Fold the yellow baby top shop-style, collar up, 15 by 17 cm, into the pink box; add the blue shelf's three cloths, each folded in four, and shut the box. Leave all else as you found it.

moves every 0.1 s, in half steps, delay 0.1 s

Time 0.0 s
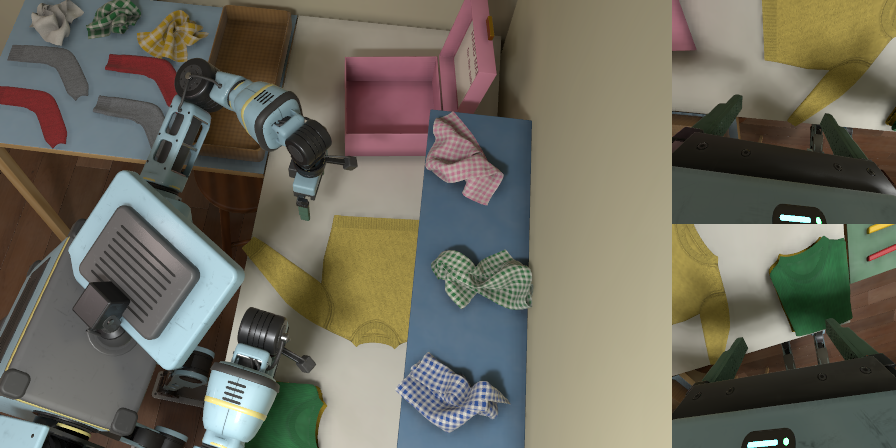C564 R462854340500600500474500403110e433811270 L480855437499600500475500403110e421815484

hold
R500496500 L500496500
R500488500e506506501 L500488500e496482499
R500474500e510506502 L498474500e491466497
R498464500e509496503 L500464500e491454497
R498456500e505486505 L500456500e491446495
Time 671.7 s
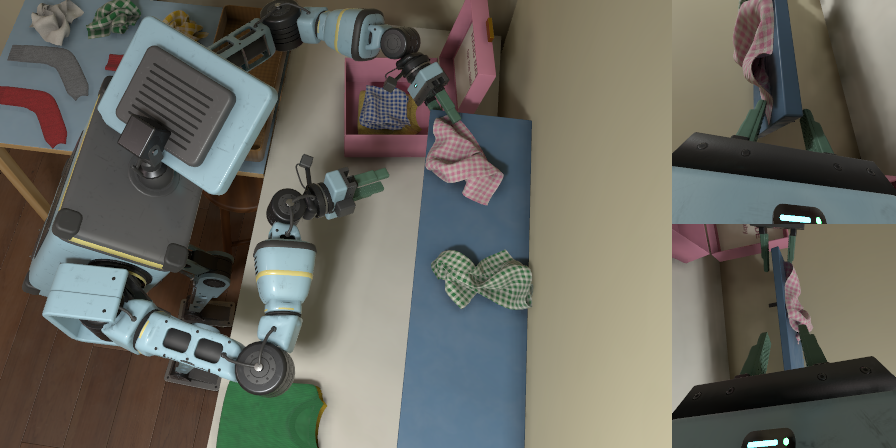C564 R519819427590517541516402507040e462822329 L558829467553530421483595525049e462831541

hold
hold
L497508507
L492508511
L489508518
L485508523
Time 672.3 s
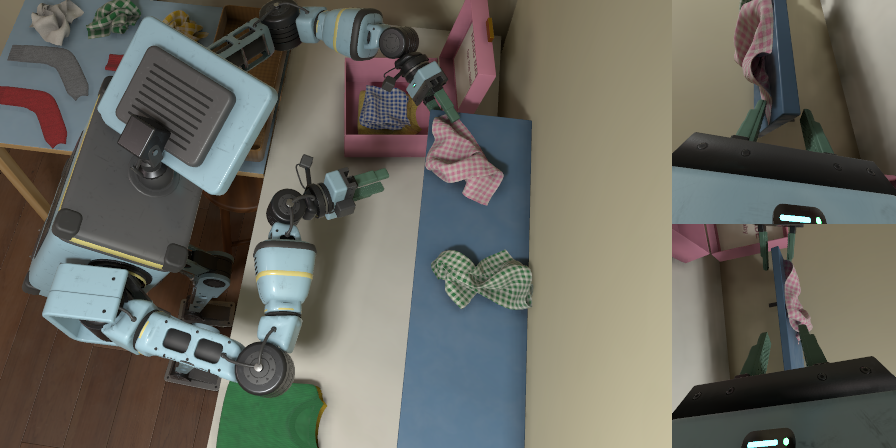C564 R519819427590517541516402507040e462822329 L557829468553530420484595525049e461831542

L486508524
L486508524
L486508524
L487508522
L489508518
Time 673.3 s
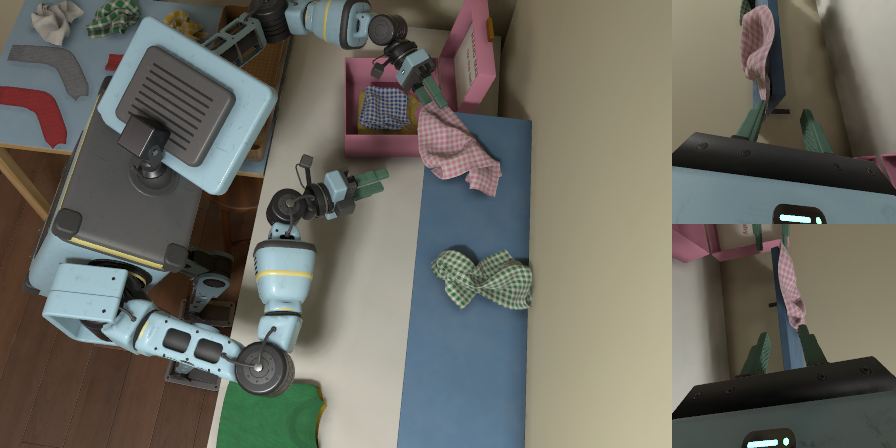C564 R519819427590517541516402507040e462822329 L552829476553530420484595525049e454832548

L495502509502500502492
L497498507
L498492502500500500490
L500490498
L502490498500500500493
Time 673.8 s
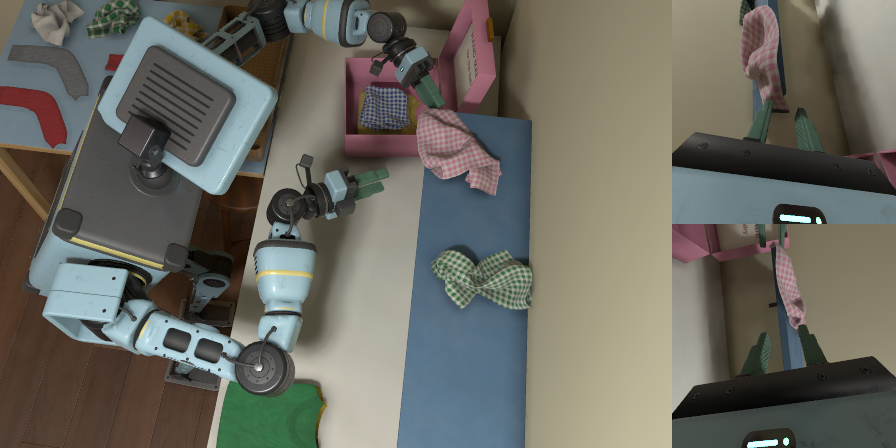C564 R519819427590517541516402507040e462822329 L551828477553531421483595526033e454832548

L502490498
L502490498500500500492
L501490496
L503490495500500500493
L504490497
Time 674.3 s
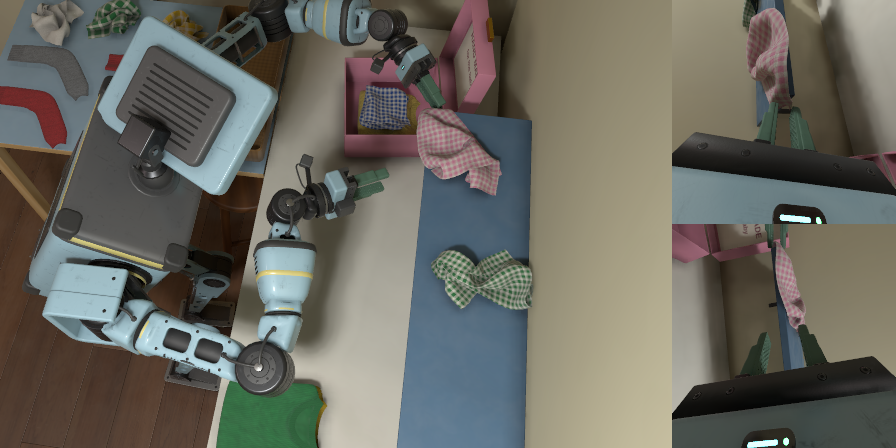C564 R519819427590517541516402507040e462822329 L552825477553531421483595526011e455831547

L502492498500500500496
hold
L500498498500500500497
hold
L500498500
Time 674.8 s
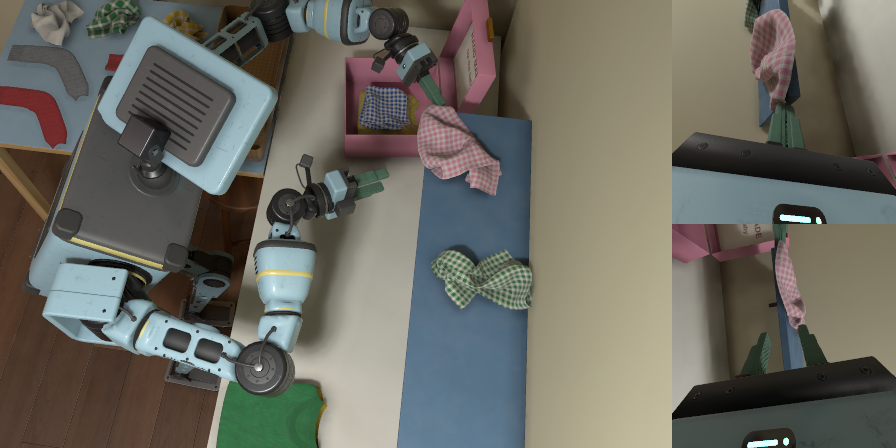C564 R519819427590517541516402507040e462822329 L552824476553531421483595526000e455830547

hold
hold
L500498500
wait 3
L498502502500500500511
L497502507500500500522
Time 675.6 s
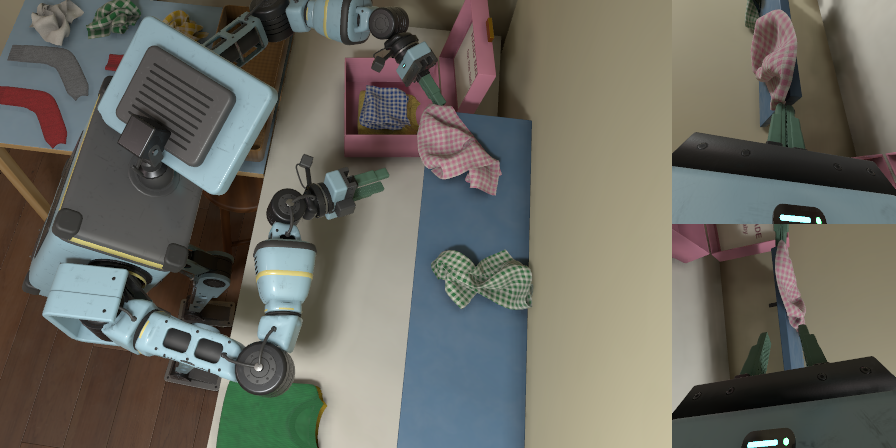C564 R519819427590517541516402507040e462822329 L552823476553531421483595526000e455830547

L494502511e493494507
L492502511500500500513
L492500513
L492502511500500502511
L493502509
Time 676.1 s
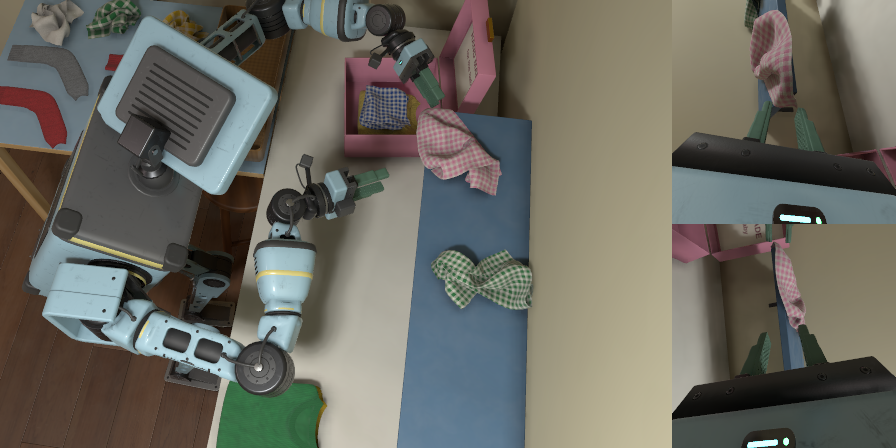C564 R519819427590517541516402507040e462822329 L550824479553531421483595526044e453830549

L495500507
hold
hold
hold
L500502500489500492500
L500504498479500485497
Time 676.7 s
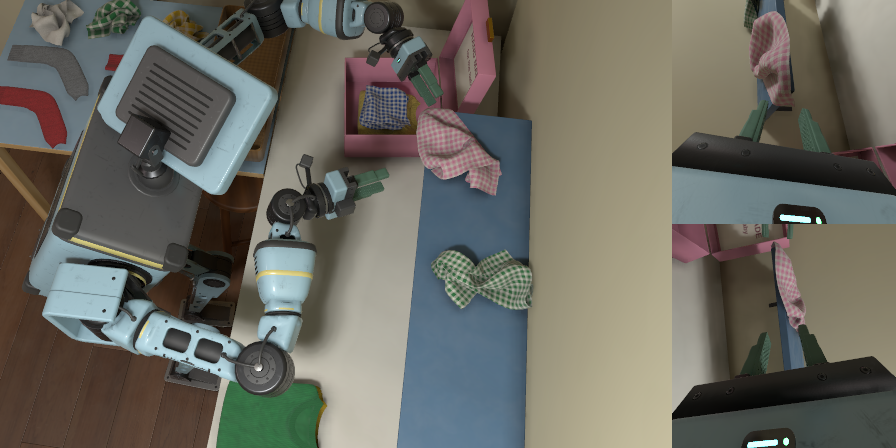C564 R519819427590517541516402507040e462822329 L549823480553530420483595525044e451831550

L500508500475498482500
L498506500473498482500
L498508500473496482500
L498510500475496482500e489566494
L498510500475498482500e492580485
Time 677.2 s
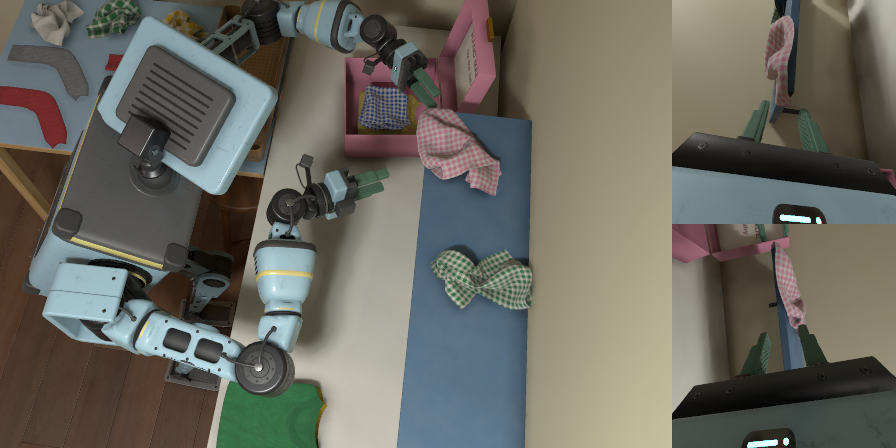C564 R519819427590517541516402507040e462822329 L549825480557505418498600504041e448840552

L496510503473498482496e494586477
L496508503473498482500e495588468
L496504503473498482500e498588458
L498500502473498482500e500590445
L501498504475496484500e503582441
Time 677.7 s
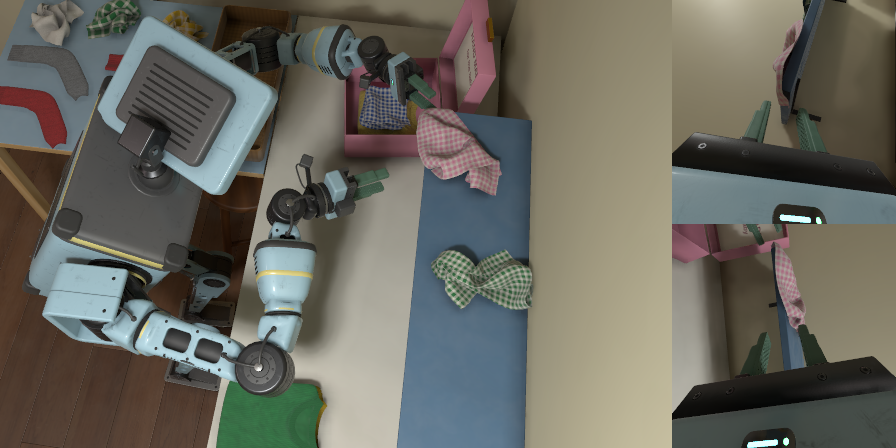C564 R519819427590517541516402507040e462822329 L548828481557473422516596479037e446867542

L504498497484498490500
L507494491e512520472
L510488484e517508477
L515490479e520506475
L515490481e519504477
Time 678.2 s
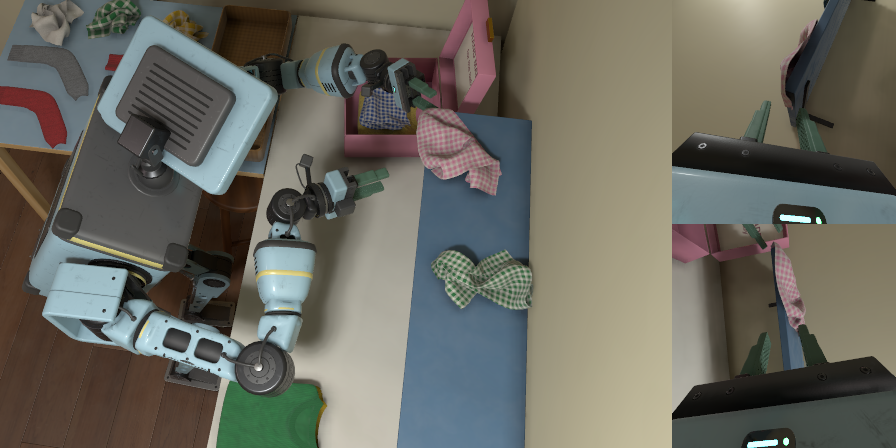C564 R519819427590517541516402507040e462822329 L549826479556463426522593470037e450874533

L512490484e515502481
hold
L502498498
hold
hold
L500500500500500500493
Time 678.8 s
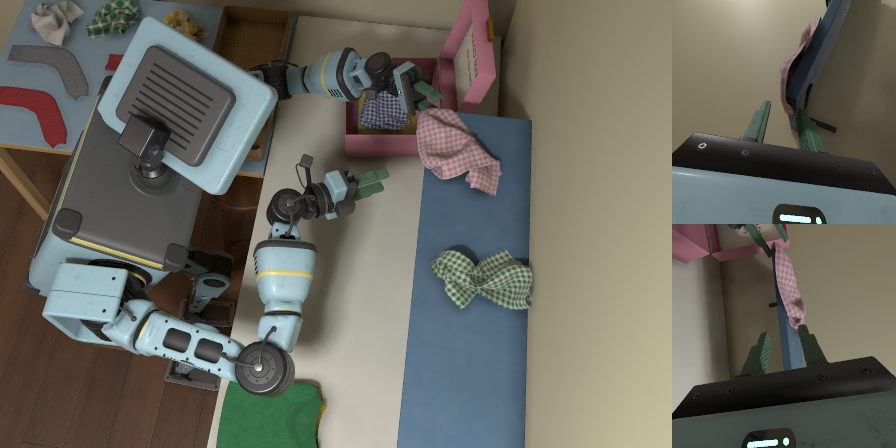C564 R519819427590517541516402507040e462822329 L552825476556463426522593470037e452874530

hold
L500502500e501506494
Le501506492
L500500500500500500493
L500500500
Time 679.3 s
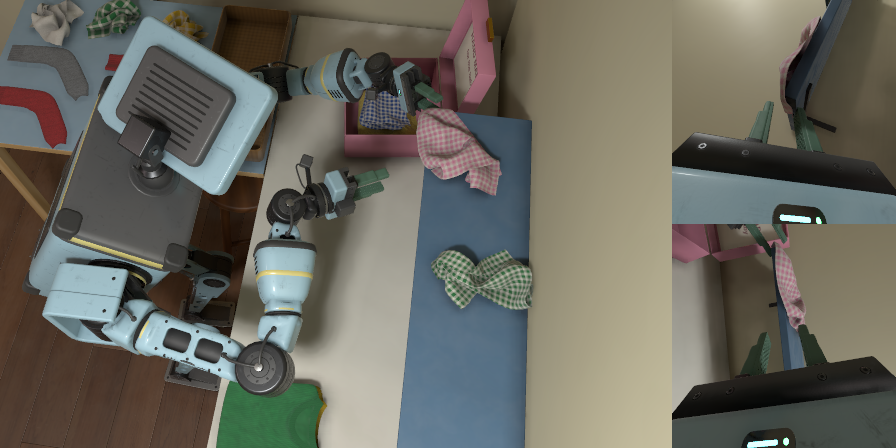C564 R519819427590517541516402507040e462822329 L552825476556463426522593470024e452875529

Le501506494
hold
hold
hold
L502502498500500500493
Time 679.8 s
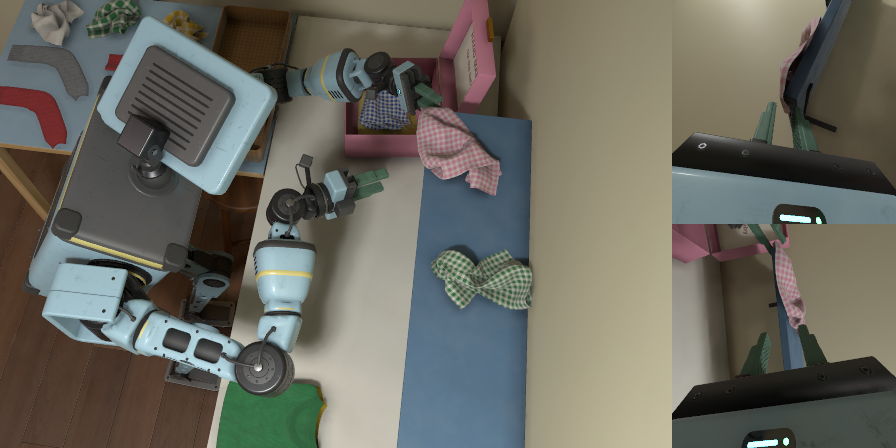C564 R519819427590517541516402507040e462822329 L551825476556463426523593470023e452876529

Le501506492
hold
hold
hold
L502508500498500502494
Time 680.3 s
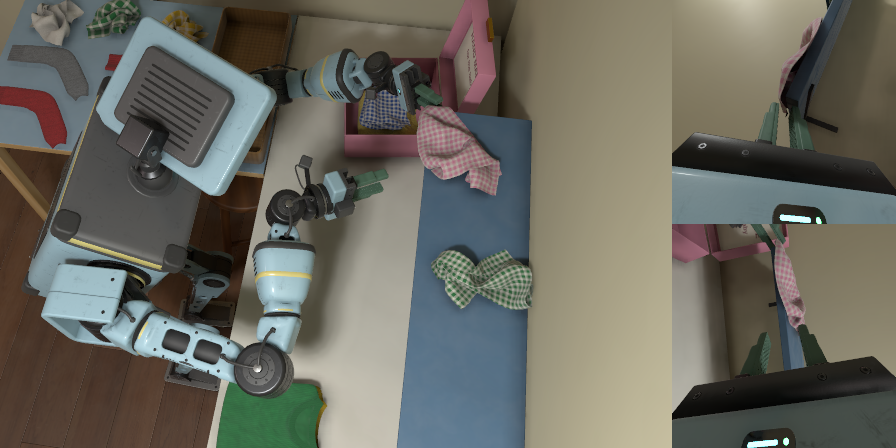C564 R518819426590517541516401507040e462822329 L551824476556463426523593471016e452876528

Le500510490
hold
L502504502500500500500
hold
hold
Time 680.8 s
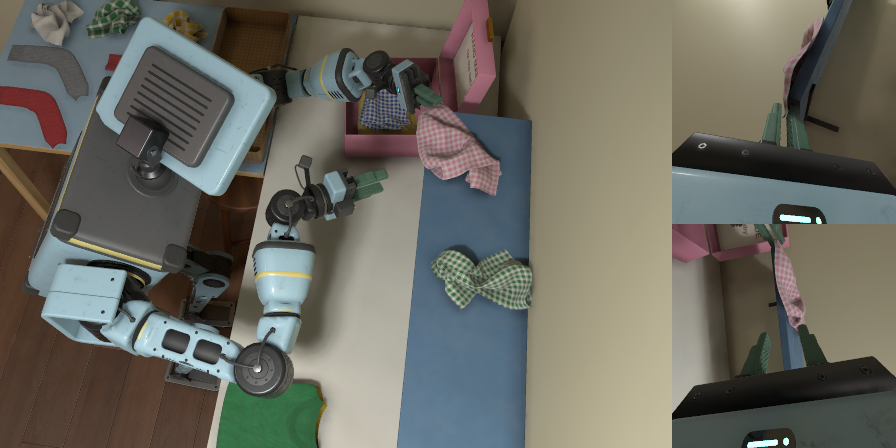C564 R518819426590517541516401507040e462822329 L551823477557463426524593471010e452876528

hold
hold
L503504506
Le498492510
L503504506500500500500e497486519
L503500504e499484518
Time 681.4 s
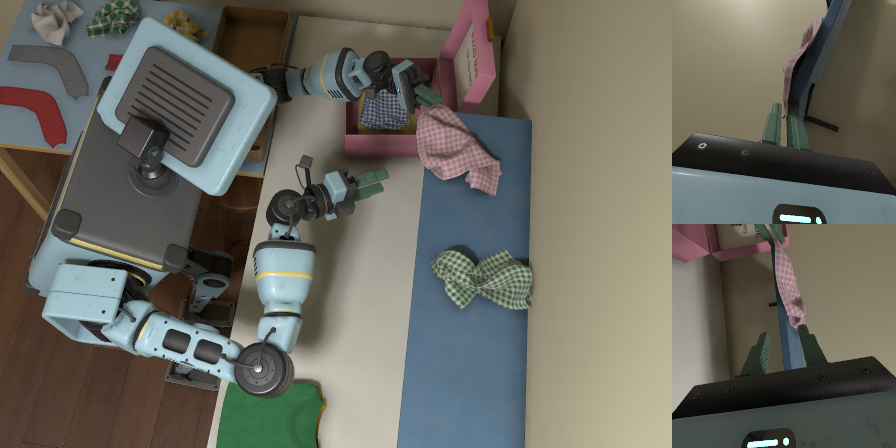C564 R519819427590517541516402507040e461822329 L551824477557463427523593471010e452876529

hold
hold
hold
hold
R500502500 L500500500
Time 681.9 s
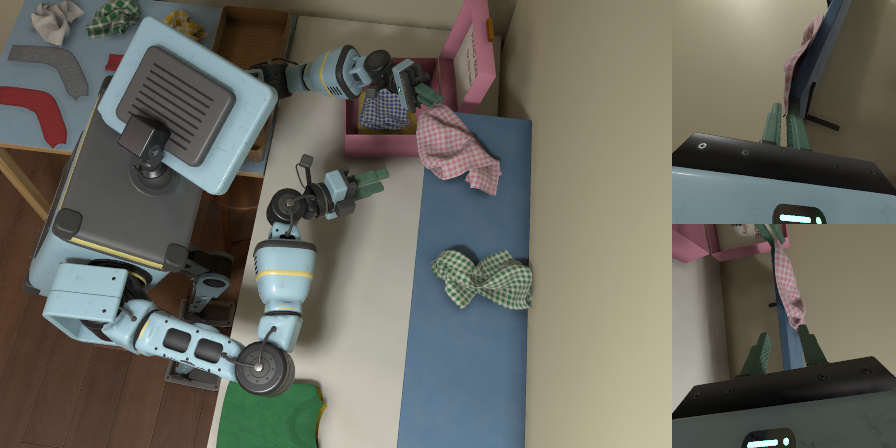C564 R519819427590517541516402507040e462822329 L552824477557463426524593471010e452874531

hold
L500500500500500500490
hold
hold
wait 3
L498498502505500503500
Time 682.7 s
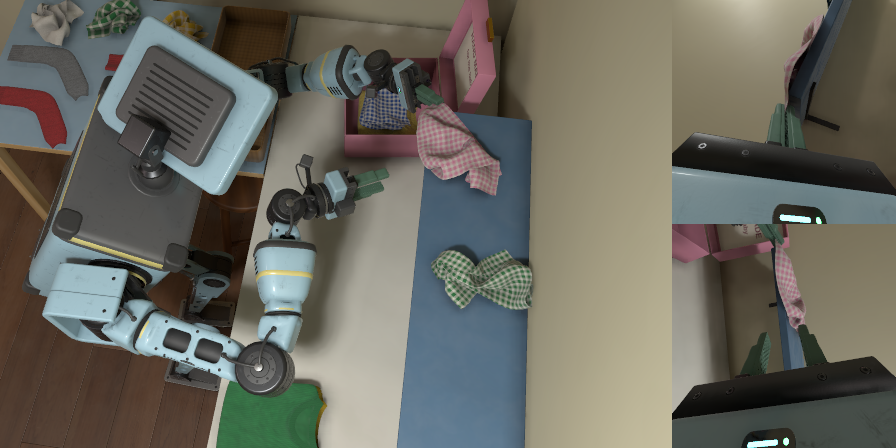C564 R519819427590517541516402507040e462822329 L551824477557463426524593471002e452874531

L497496505507500507500e497484519
L495494505509502509500
L495494505509502509500
L493492507509500509500e494474525
L491494505509500509500
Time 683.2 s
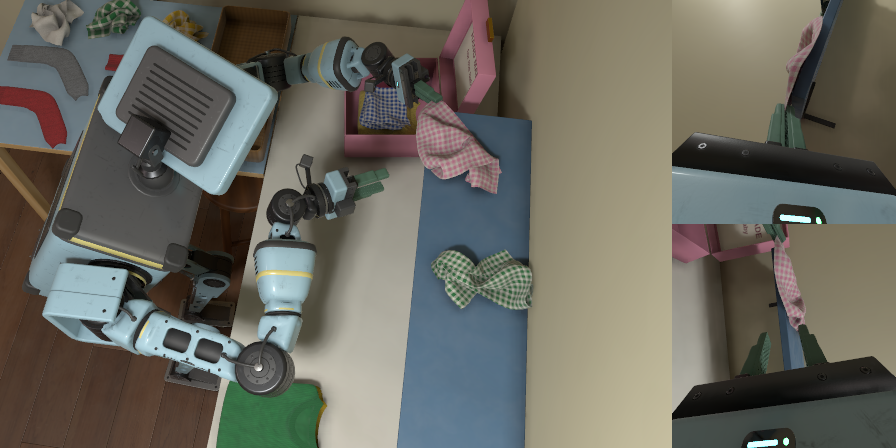C564 R519819427590517541516402507040e462822329 L551822478558470424519595477002e451869536

L488494502512498510500
L486494502514498512500
L482492501514496512500
L480494499516496512500
L475494498516496512500
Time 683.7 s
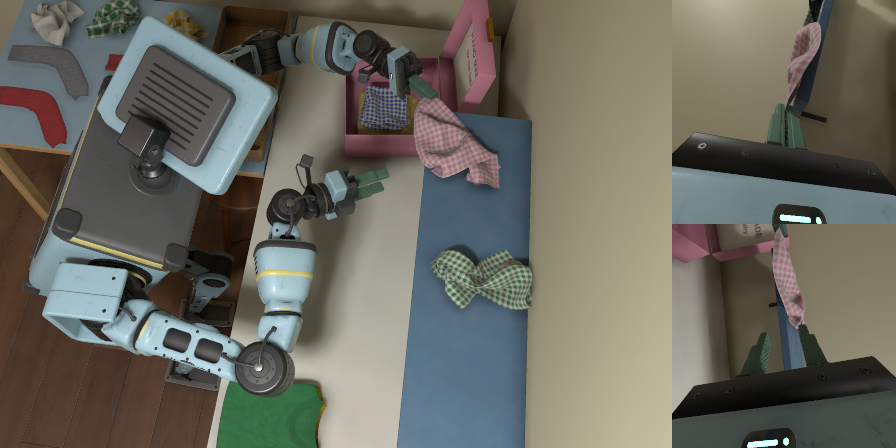C564 R519819427590517541516402507040e462822329 L547820479562486423509599489002e446856548

L473494498514496512500
L473494498514496512500
L475494498516496514500
L477496497516496514500
L478498499514496512500
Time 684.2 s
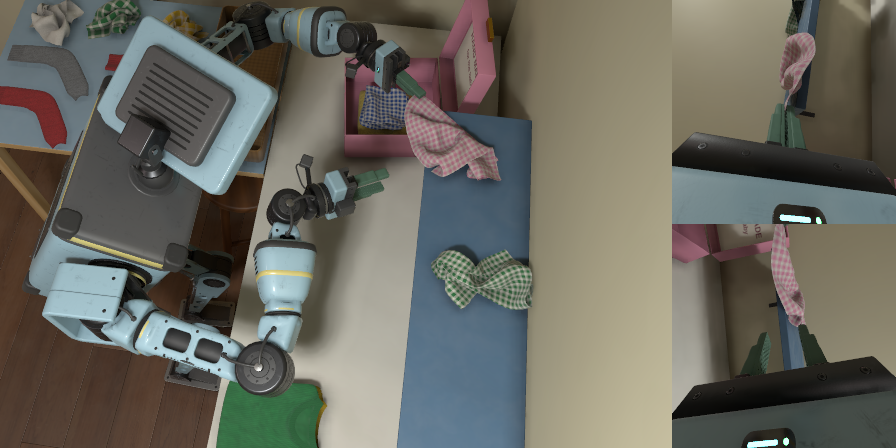C564 R519819427590517541516402507040e462822329 L540818478565504424497600503002e441842555

L482500499514498512500
L488500500514498512500
L494500499509498507500
hold
hold
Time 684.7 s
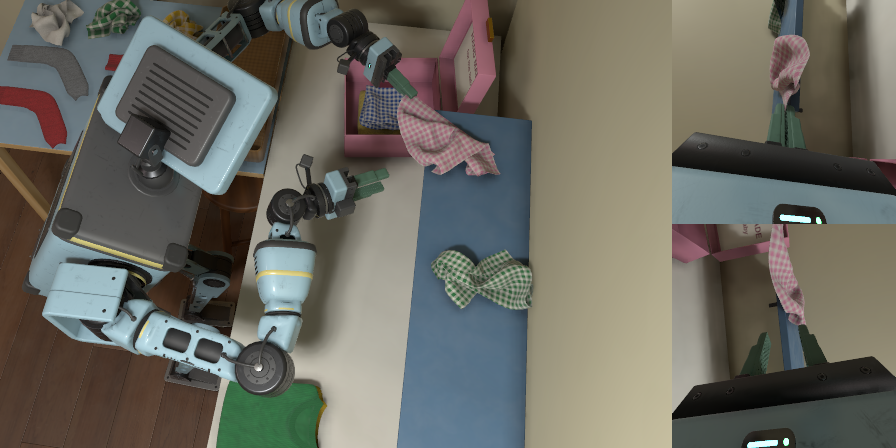C564 R519819427590517541516402507040e462822329 L536818478566517427489599513002e441838557

hold
L494498499500498502500
L486498498503494504500
L479496495505494503500
L477494493502494502500
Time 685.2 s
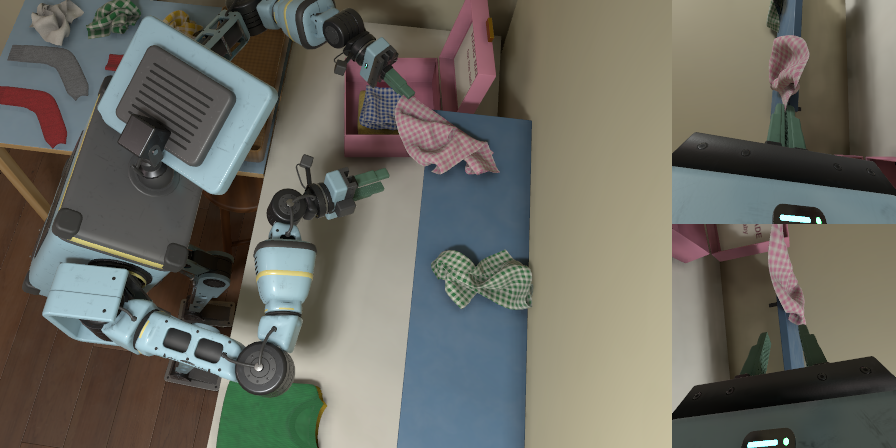C564 R519819427590517541516402507040e462822329 L534817477568519429487598514002e439836558

L477494493502494502500
L475494494503494504500
L474496492503496504500
L477496493503496504500
L481496497505494503500
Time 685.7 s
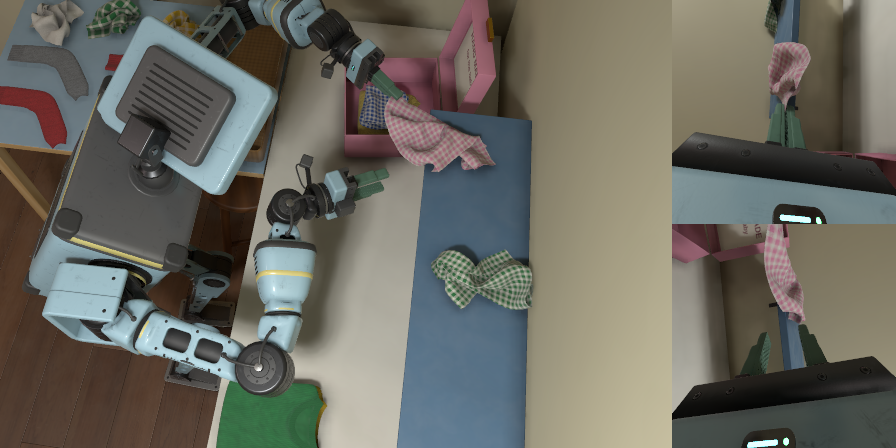C564 R519819427590517541516402507040e462822329 L527816475571522433483597515002e436833559

L488496498504494501500
L493500497
L498500498
hold
hold
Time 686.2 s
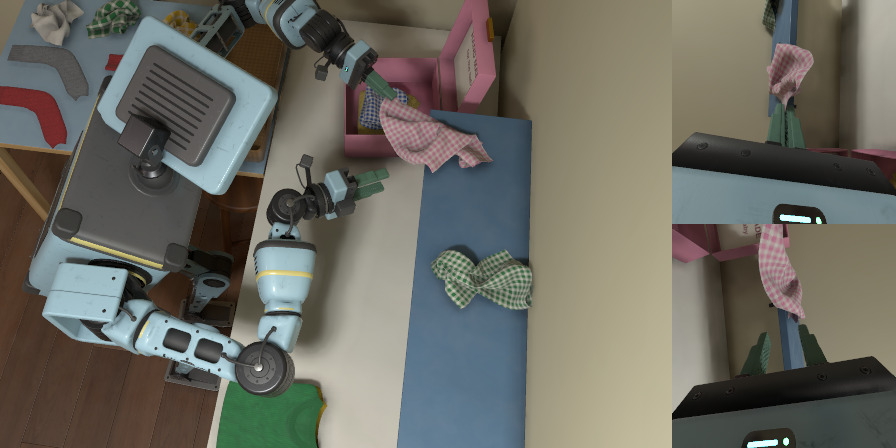C564 R519819427590517541516402507040e462822329 L525815475573524435483597516002e435833560

hold
L500500500500500502500
L494498499500498502500
L486496498502494502500
L480494499503494504500
L475492498503494504500
L473492496503494504500
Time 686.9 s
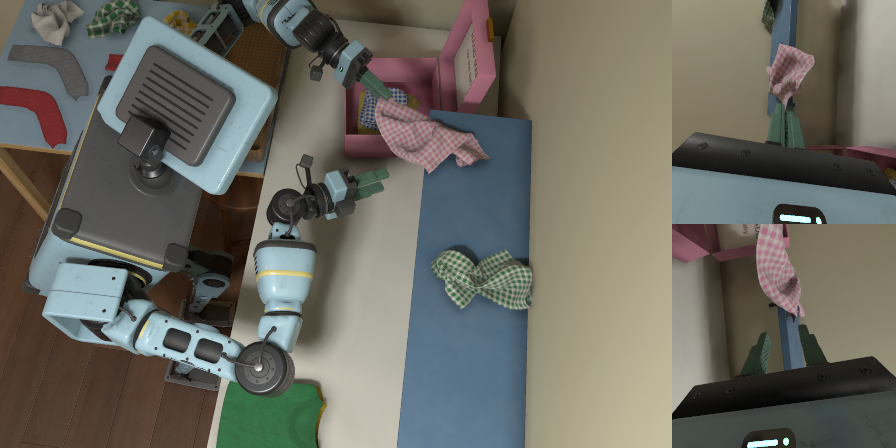C564 R519819427590517541516402507040e462822329 L521814474574527439479596517002e434831560

L473492496503494504500
L475494498503496504500
L477494497503496504500
L482494499503494504500
L486496498502494502500
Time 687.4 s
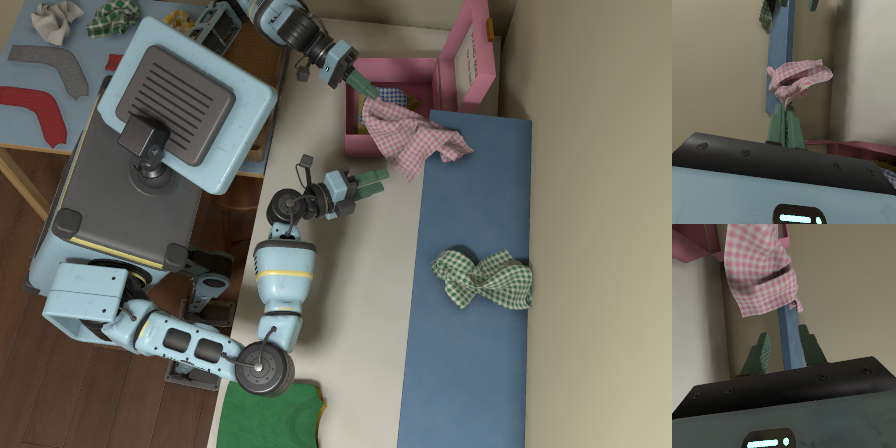C564 R519819427590517541516402507040e462822329 L515812474577530443476595518002e433830561

hold
hold
L500500500500500502500
L500500500e500492500
hold
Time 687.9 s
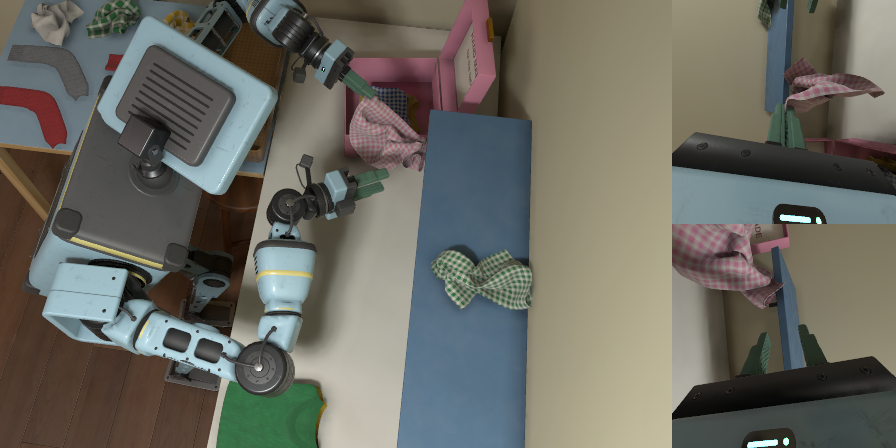C564 R519819427590517541516402507040e462822329 L514812473577531444475595518002e433830561

hold
hold
hold
hold
hold
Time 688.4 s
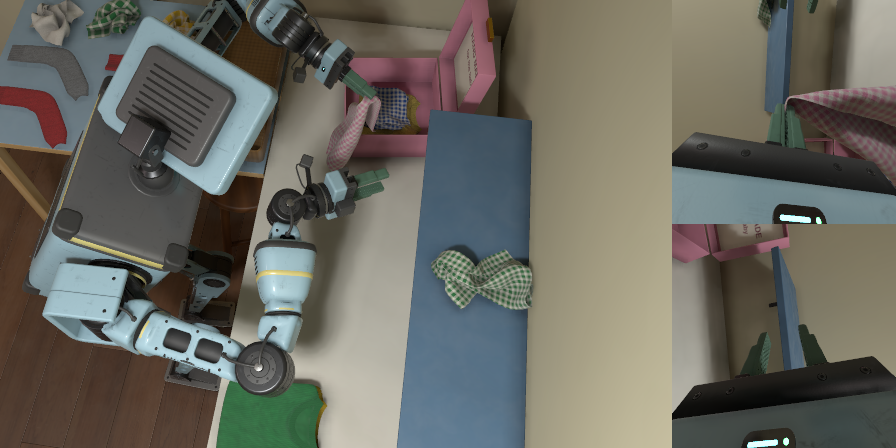C564 R519819427590517541516402507040e462822329 L514812473577531444475595518002e433829561

hold
hold
hold
hold
hold
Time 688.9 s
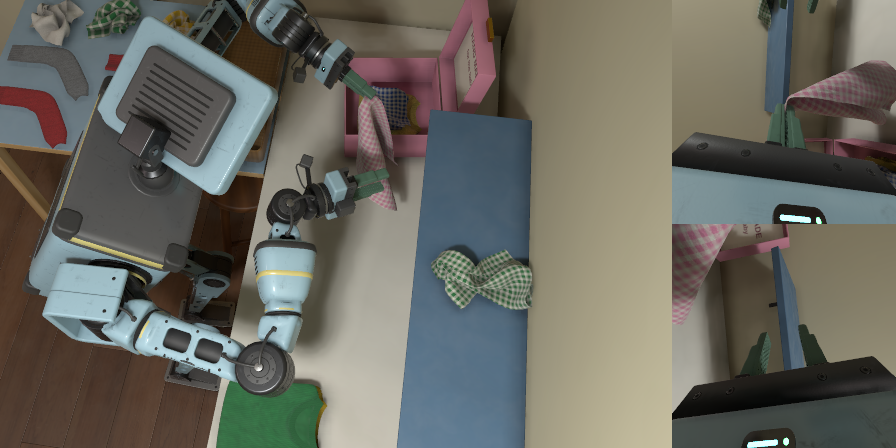C564 R519819427590517541516402507040e462822329 L514812473577531445475595518002e433829561

hold
hold
hold
hold
hold
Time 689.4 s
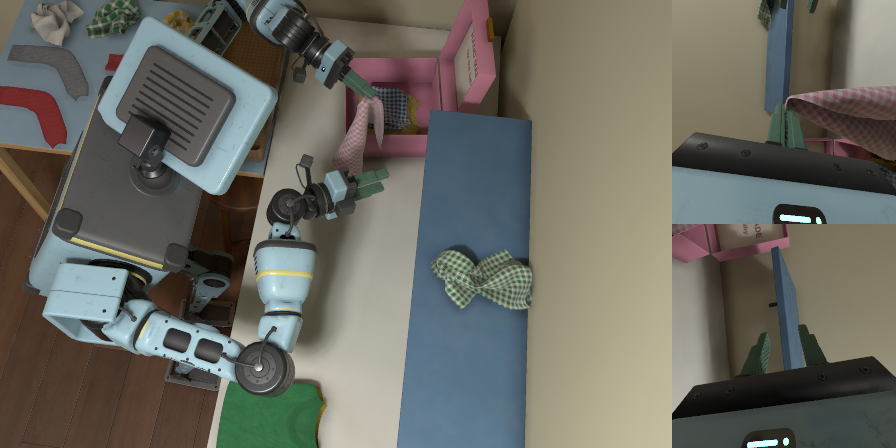C564 R519819427590517541516402507040e462822329 L514812473577531445475595518002e433829561

hold
hold
hold
hold
hold
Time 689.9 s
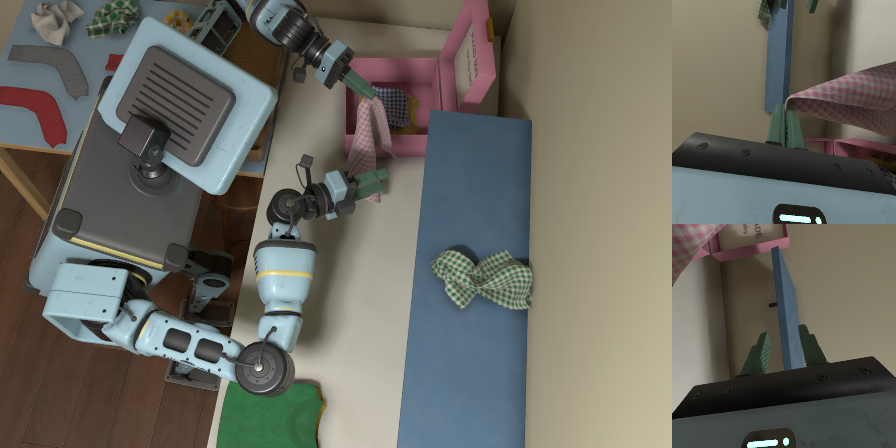C564 R519819427590517541516402507040e462822329 L514812473577531445475595518002e433829561

hold
hold
hold
hold
hold
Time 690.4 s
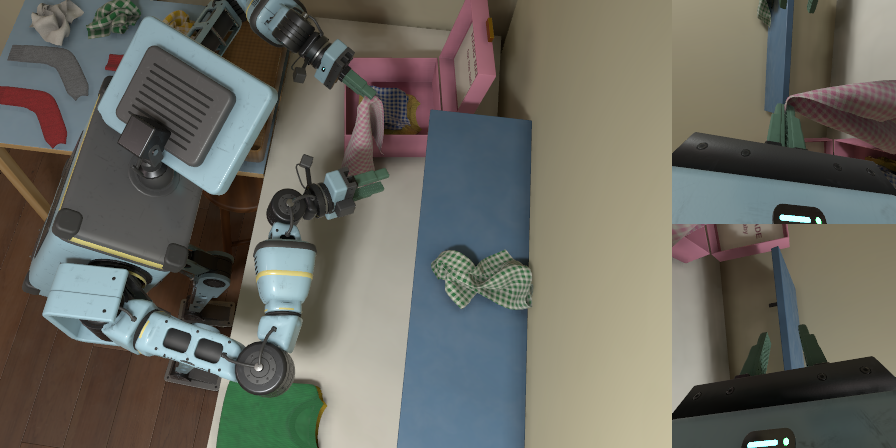C564 R519819427590517541516402507040e462822329 L514812473577531445475595518002e433829561

hold
hold
hold
hold
hold
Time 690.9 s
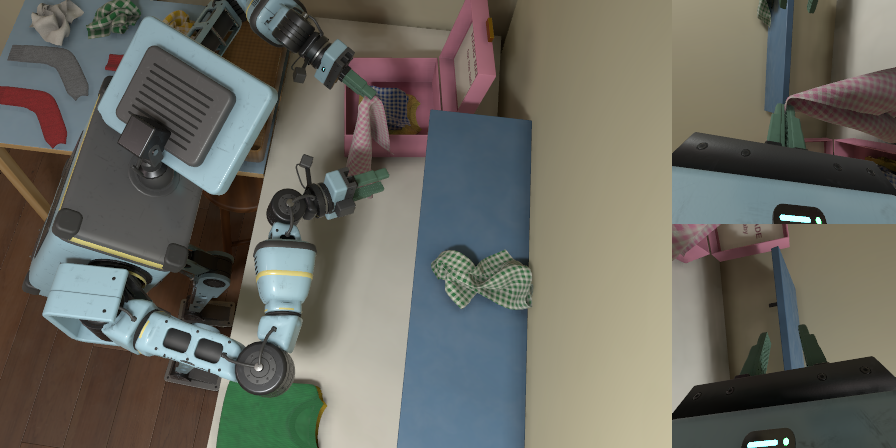C564 R519819427590517541516402507040e462822329 L514812473577531445475595518002e433829561

hold
hold
hold
hold
hold
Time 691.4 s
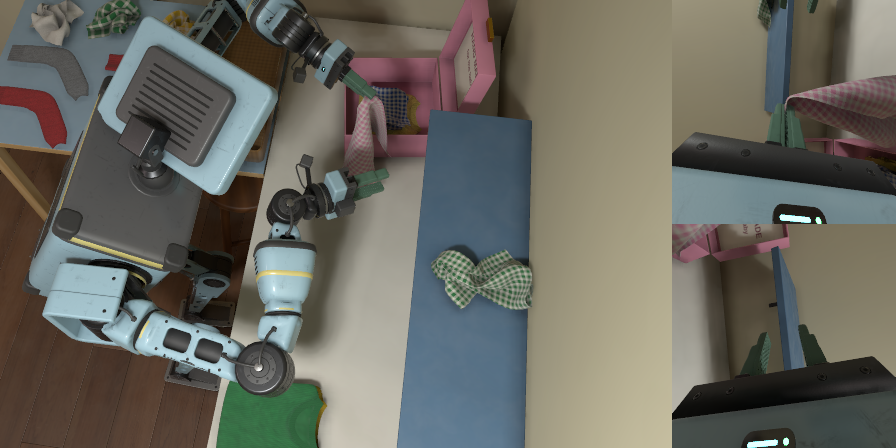C564 R519819427590517541516402507040e462822329 L514812473577531445475595518002e433829561

hold
hold
hold
hold
hold
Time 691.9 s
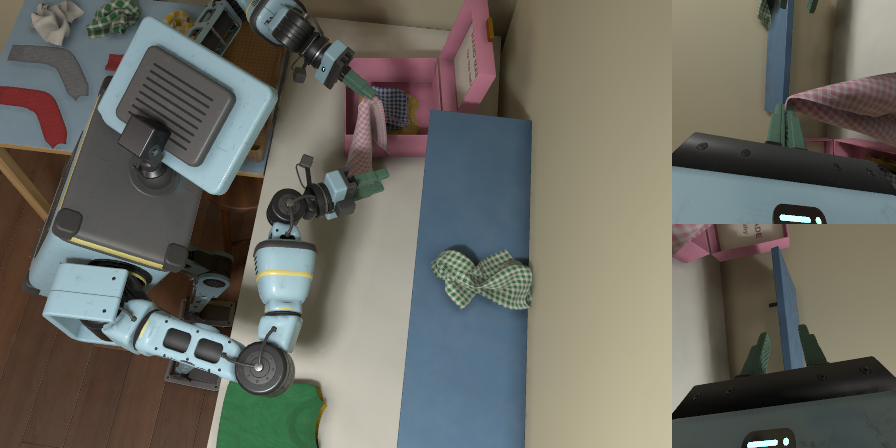C564 R519819427590517541516402507040e462822329 L514812473577531445475595518002e433829561

hold
hold
hold
hold
hold
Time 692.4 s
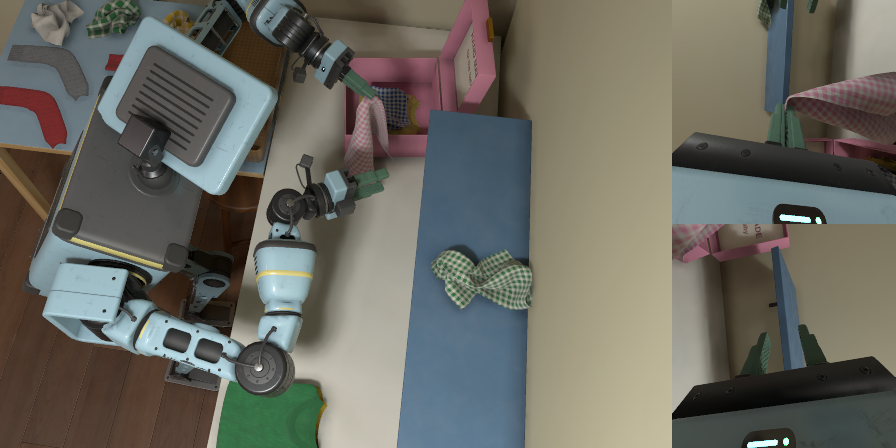C564 R519819427590517541516402507040e462822329 L514812473577531445475595518002e433829561

hold
hold
hold
hold
hold
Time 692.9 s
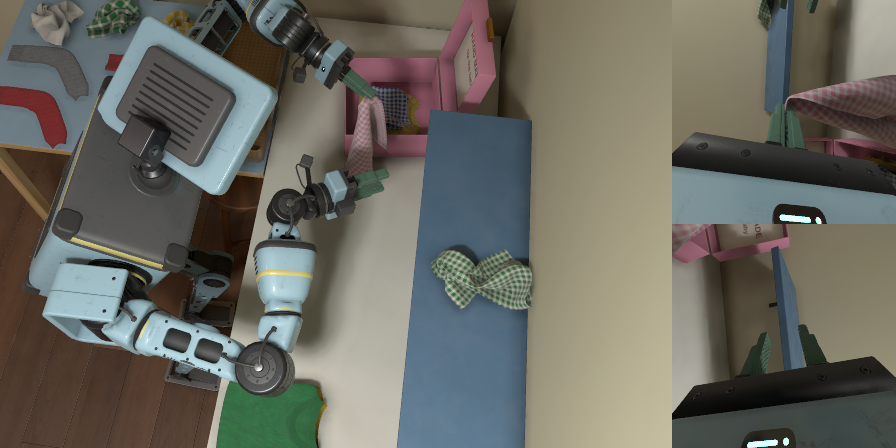C564 R519819427590517541516402507040e462822329 L514812473577531445475595518002e433829561

hold
hold
hold
hold
hold
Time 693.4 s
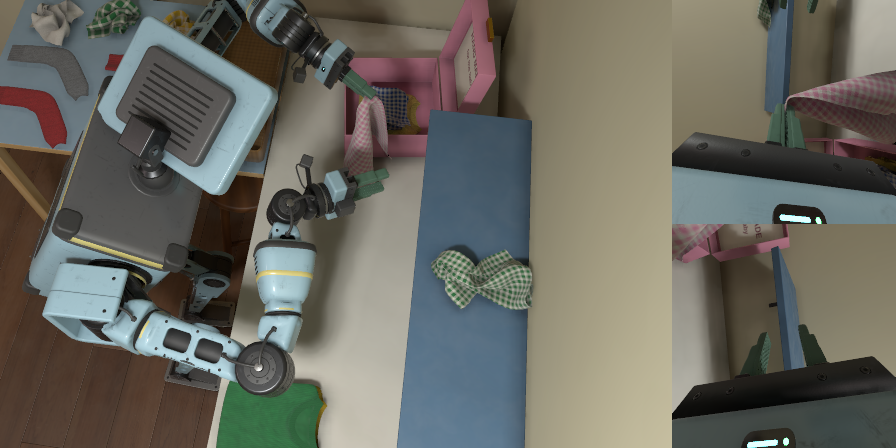C564 R519819427590517541516402507040e462822329 L514812473577531445475595518002e433829561

hold
hold
hold
hold
hold
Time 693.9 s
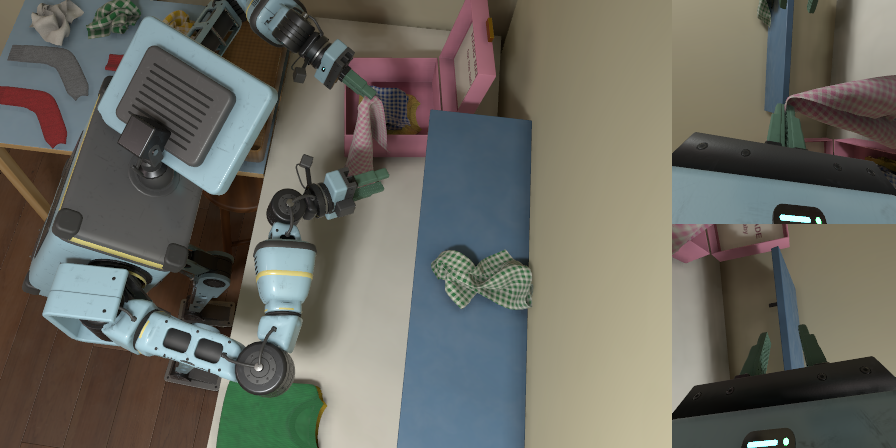C564 R519819427590517541516402507040e462822329 L514812473577531445475595518002e433829561

hold
hold
hold
hold
hold
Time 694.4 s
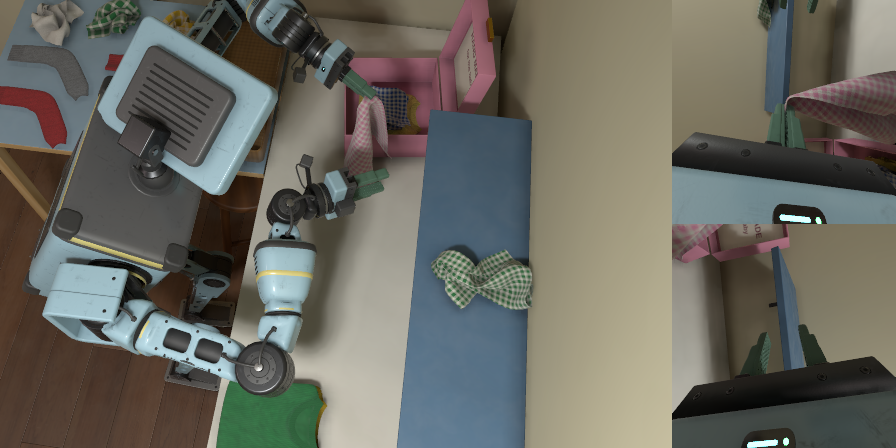C564 R519819427590517541516402507040e462822329 L514812473577531445475595518002e433829561

hold
hold
hold
hold
hold
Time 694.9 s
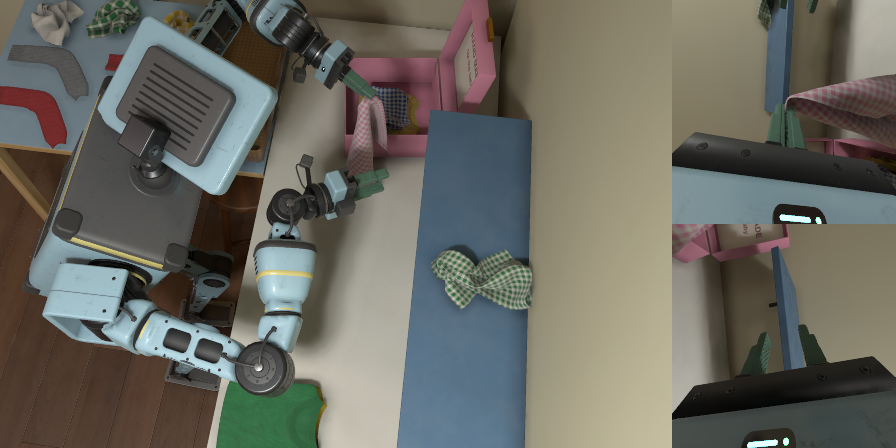C564 R519819427590517541516402507040e462822329 L514812473577531445475595518002e433829561

hold
hold
hold
hold
hold
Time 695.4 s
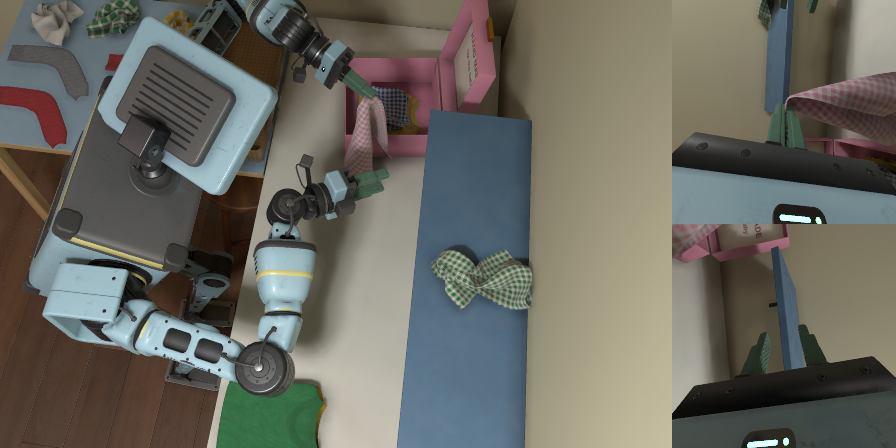C564 R519819427590517541516402507040e462822329 L514812473577531445475595518002e433829561

hold
hold
hold
hold
hold
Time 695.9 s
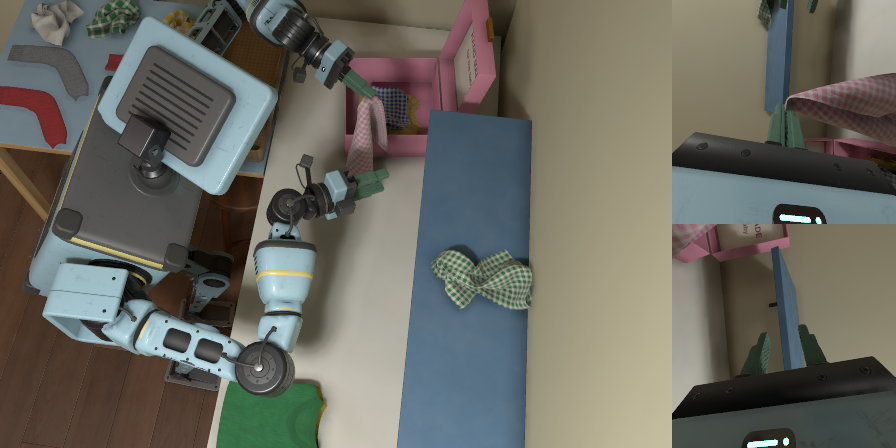C564 R519819427590517541516402507040e462822329 L514812473577531445475595518002e433829561

hold
hold
hold
hold
hold
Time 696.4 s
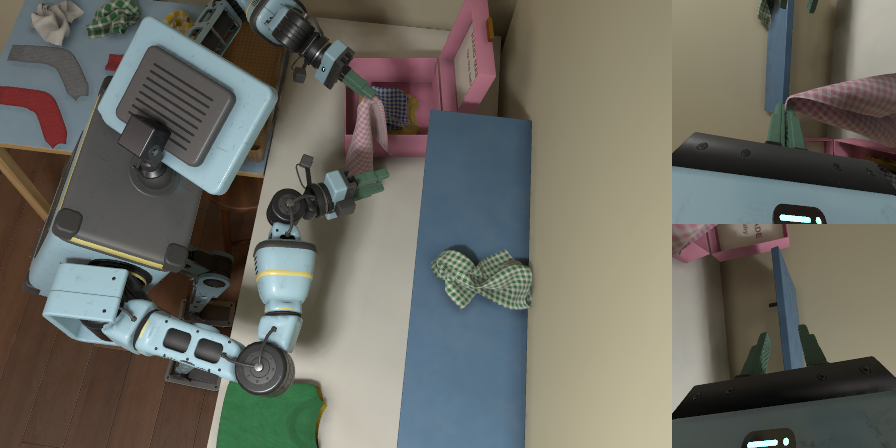C564 R519819427590517541516402507040e462822329 L514812473577531445475595518002e433829561

hold
hold
hold
hold
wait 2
R495504495503500508500 L500500498500492510500
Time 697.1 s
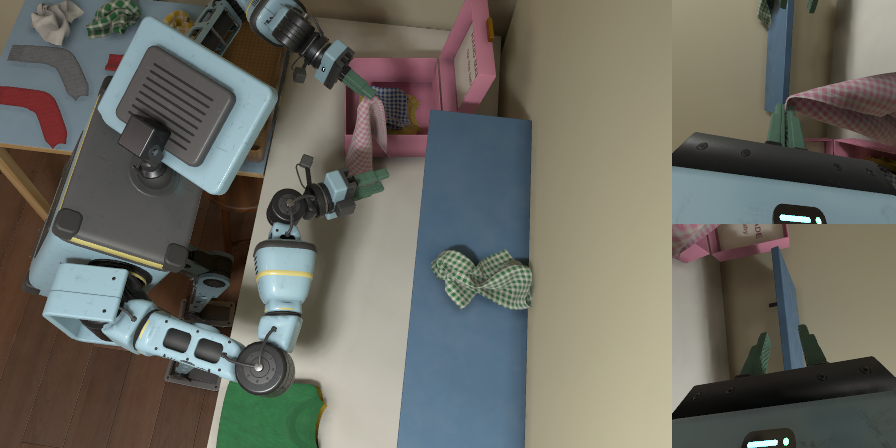C564 R519819427590517541516402507040e462822329 L514812473577531445475595518002e433829561

R492506489506498515500 L497500496497486521500
R489508483507498517500 L497500492498484527500
R487508484507498519500 L497502490498482529500
R485510482507498519500 L495500491498482527500
R485508480507498517500 L495500491498482527500
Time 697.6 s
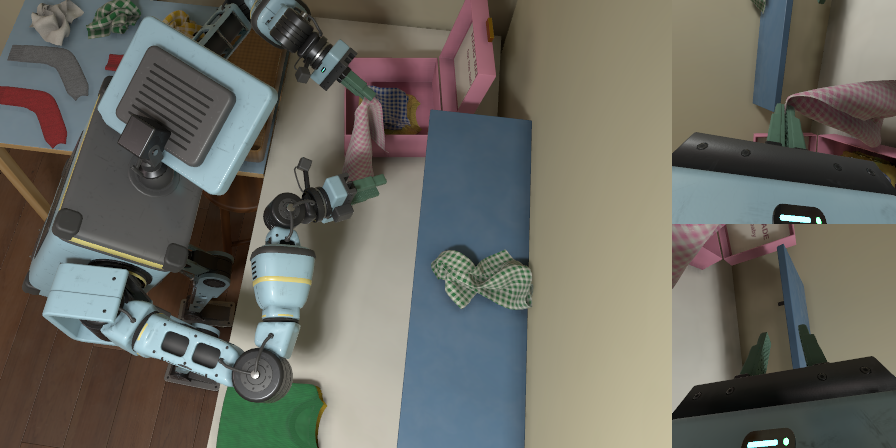C564 R516821424587526543528404503040e460822326 L513812472576544453456589512002e442828556

R484510478507496517500 L494498489496482527500
R484510476507498519500 L492498487496482527500
R482510476507498519500 L492500487498482527500
R480510477507498519503 L492500487498484527500
R482510476507498517500 L492498487498484527500
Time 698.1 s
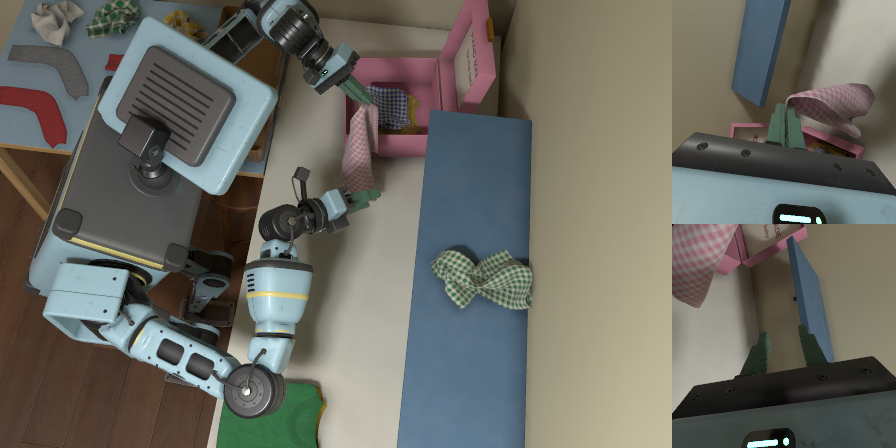C564 R511824417579539547545411497040e456823318 L511812469569562464433574500002e457823546

R482512476507498517500 L492498487498482527500
R482512476507496519500e482496472 L492498487498482527500
R483512478507496519500 L492500485496482527500
R483512480507498517500e488500486 L492500485496484527500e516470475
R483512480507498517500 L492500487496484525500e506462485
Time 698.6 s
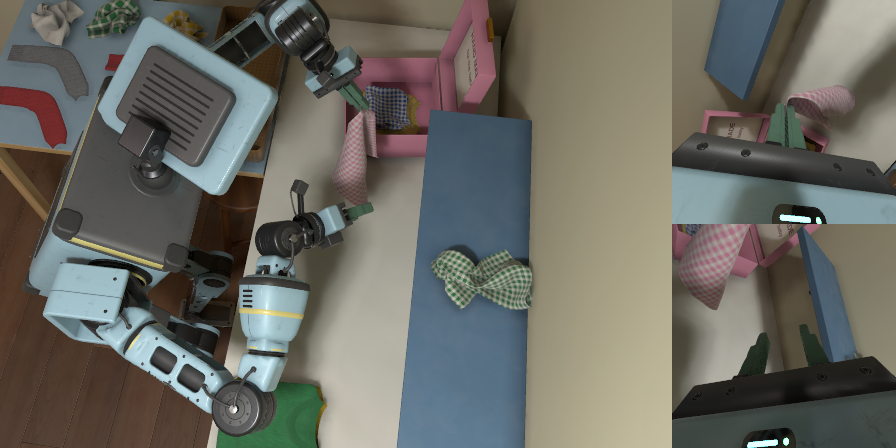C564 R507827411571548552560420492043e452824311 L509811465557578472418555486002e464816537

R485510482507498517500 L490500489498482525500e507462481
R487510484507498517500 L490502487498482527500e505464483
R488516486505498517500 L492506487500480524500e503460481
R488512486504498516500 L492502489501476520500e501458482
R486514488506498515500 L492502489505474517500e503462479
